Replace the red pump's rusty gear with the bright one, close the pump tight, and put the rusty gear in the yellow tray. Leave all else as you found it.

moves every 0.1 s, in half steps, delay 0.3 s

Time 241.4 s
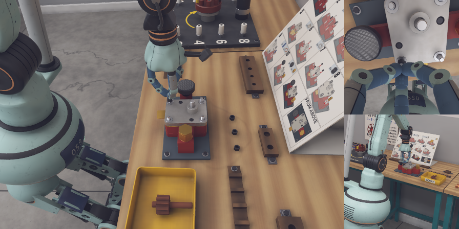C545 R492607380499600500463499407000t500492646i507504646m494503646e422493385

R500500500499380498500
R500500500499382498500
R500500500500382500500
R500500500500382500500
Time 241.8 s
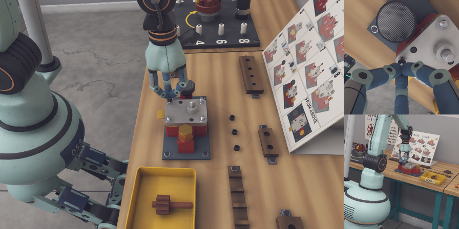C545 R492607380500600500540500408000t500492646i507504646m494503646e421493385

R500500500500382500500
R500500500500382500500
R500500500500382500500
R500500500499382498500
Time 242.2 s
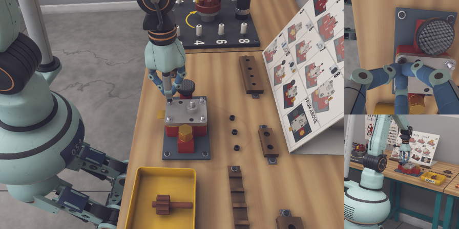C545 R492607380500600500599500484000t500492646i507504646m494503646e421493385

R500500500499380498500
R500500500500382500500
R500500500500380500500
R500500500499382498500
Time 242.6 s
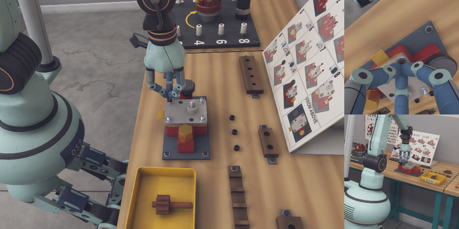C545 R492607380500600500581500559000t500492646i507504646m494503646e421493385

R500500500499382498500
R500500500500382500500
R500500500500380500500
R500502500499382498500
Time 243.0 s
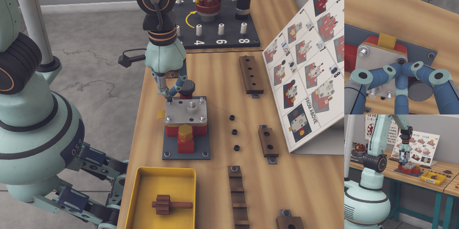C545 R492607380500600500493500600000t500492646i507504646m494503646e421493385

R500508500499382498500
R500514500500396500500
R500522500500482500500
R500526500500570500500
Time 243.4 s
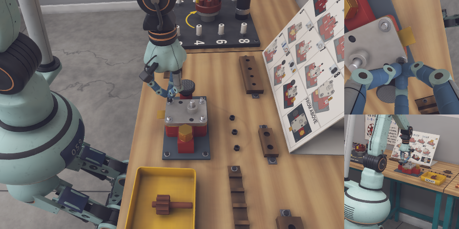C545 R492607380500600500424500565000t500492646i507504646m494503646e422493385

R499524498500612500500
R502522499500618503500t500505498i494498498m506497498
R502522499500620503500t500509496i490495495m511494495
R499522498501622502500t500511494i487494493m513493492
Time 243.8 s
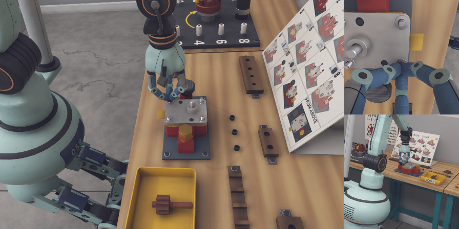C545 R492609380501600500428500569000t500492646i507502645m495503645e423494385

R499522498501622502500t500511495m513492493
R499522498500624503500
R499522498500622503500t500498501i498501502m501499502
R497522500501622502500
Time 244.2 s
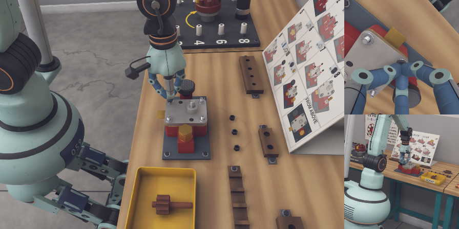C545 R492610380501600500508499600000t500493646i507502644m495503645e423494385

R497522500501622502500i498500502
R497522500501622504500i497500501
R497522500501622504500t500504498i498501499m502499499
R497524500501620502500t500508496i493498496m507497496
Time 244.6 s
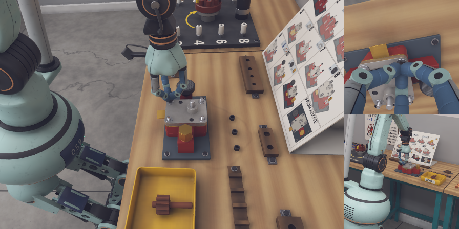C545 R492609380501600500583499555000t500490647i507502645m496502645e423494385

R497522500501622502500t500512494i488496493m512494493
R497522500501622502500t500512494i487495493m512494493
R498522501501620502500
R498522501501620502500
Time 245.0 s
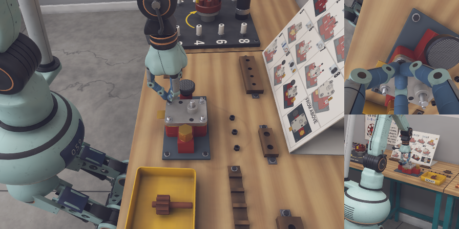C545 R492610380501600500595499469000t500491646i507501644m495502645e423494385

R498520501503622503500
R498520501503620503500
R498520501501622502500
R500520503500620503500
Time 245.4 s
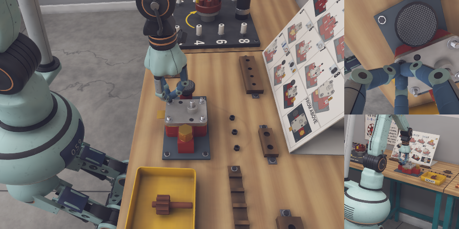C545 R492610379501600500535500406000t500492646i506502644m496502644e423494385

R500520503501622502500
R500522500501620502500
R500520500501622502500
R500518500501614502500
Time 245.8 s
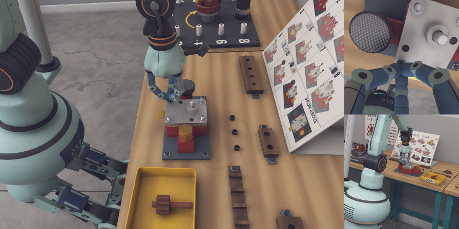C545 R492610380500600500449500414000t500492646i506502644m496503644e423494385

R500502500501572502500
R500486500501528502500
R498484501
R498490501
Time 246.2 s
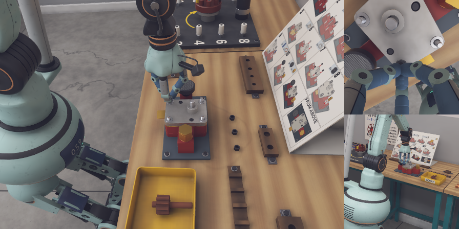C545 R492610380500600500402500479000t500492646i506502644m496503645e423494385

hold
Rt500504501i498500502m501499502
R500500500500492500500
R500500500500450500500t500501499i499501500m501500500
